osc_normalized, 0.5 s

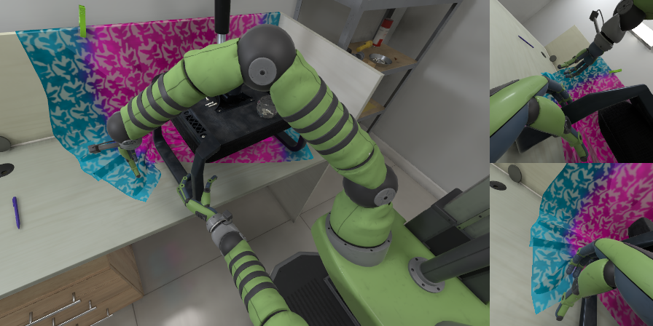R 561 -701 155, 0 9 -100, 0 -100 -9, 60, tips 15 3 145, 24 78 144, 6 79 144. L 375 -570 139, -46 -89 0, -89 46 0, 70, tips 15 2 145, 23 -84 144, 6 -83 144. Camera 537 -124 785, -39 -52 -76, -87 49 11

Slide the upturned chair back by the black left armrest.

[0.018, -0.013, -0.145, -0.018, -0.008, 0.014, -0.02, 0.000, 0.000, 0.000, 0.000, 0.000, 0.000, 0.000, 0.000, 0.000, 0.000, 0.000, 0.000, 0.000, 0.000, 0.000, -0.02, -0.001, -0.029, 0.003, -0.001, 0.028, -0.001, 0.000, 0.029, -0.003]
